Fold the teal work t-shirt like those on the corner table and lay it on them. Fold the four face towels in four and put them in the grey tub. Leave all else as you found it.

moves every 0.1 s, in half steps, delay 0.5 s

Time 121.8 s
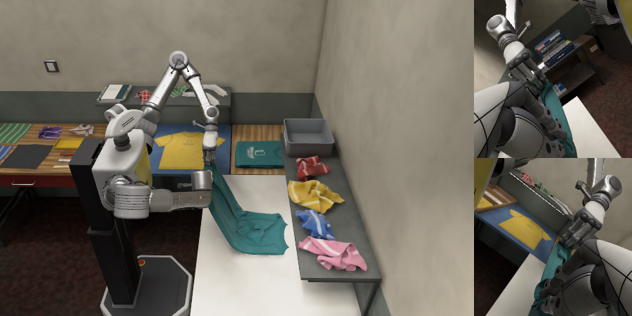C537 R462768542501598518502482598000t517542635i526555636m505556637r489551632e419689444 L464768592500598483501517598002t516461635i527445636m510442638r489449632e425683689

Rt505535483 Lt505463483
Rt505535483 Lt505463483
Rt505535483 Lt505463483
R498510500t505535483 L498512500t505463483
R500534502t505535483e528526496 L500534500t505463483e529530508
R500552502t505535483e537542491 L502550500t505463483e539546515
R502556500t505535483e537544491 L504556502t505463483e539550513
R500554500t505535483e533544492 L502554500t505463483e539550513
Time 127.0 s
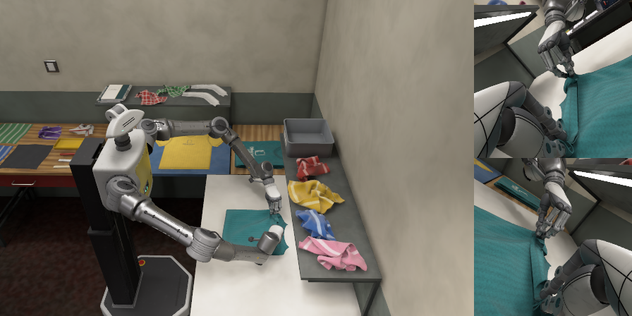C537 R546852541510597524539474588000t517542635i526554636m503554636r489551631e466770469 L548852591509597476463526589002t517461635i527445636m510442638r489449632e471767666

Rt504535483 Lt505464483
Rt504535483 Lt505464483
R498504500498498502500t504535483 L498504500504500502500t505464483
R498510500490496505500t504535483 L500510500510504503500t505464483
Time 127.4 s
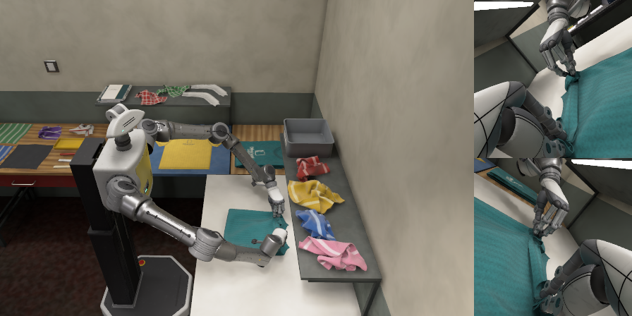C537 R550856541511597523542474587000t517542635i526554636m503554636r489551631e467773472 L552856591510597476461526588002t517461635i527445636m510442638r489449632e472772662

R498514500486494505500t504535483 L502514500514506505500t505464483
R500516498484494505500t504535483 L500518500515506507500t505464483
R498512498488494505500t504535483 L500512502512506505500t505464484
Rt504535483 Lt505464484
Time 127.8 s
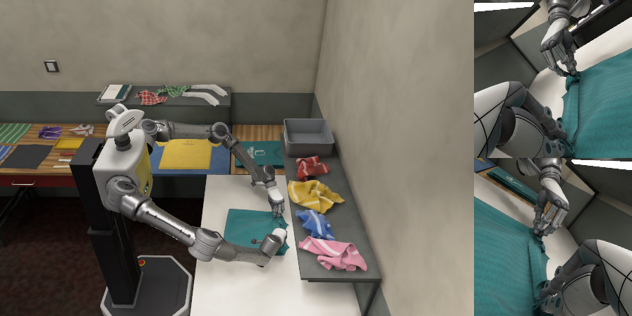C537 R550856541511597523542474587000t517542635i526554636m503554636r489551631e467774472 L552856591511596476461526588002t517461635i527445636m511442638r489449632e472772662

Rt504535483 Lt505463483
R496498498498500500500t504535483 Lt505463483
Rt504535483 Lt505463483
Rt504535483 Lt505463483
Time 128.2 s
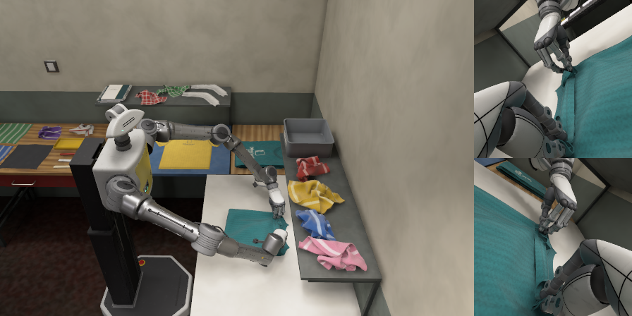C537 R549860541507599515539483590000t517542635i526554636m503554636r489551631e470772478 L552859591507599484463517591002t517461635i527446636m510442638r489449632e474770655

Rt504535483 Lt505463483
Rt504531486i495484493m503491495r500503500 Lt504468486i494517492m495513493r500497500
R498498496t501511494i498500499m503504499r500515503 L496496504t501487494i498499499m496501496r500492500
Rt498489498i499518500m502514499r500519501 Lt498509499i500483500m499485497r500482501
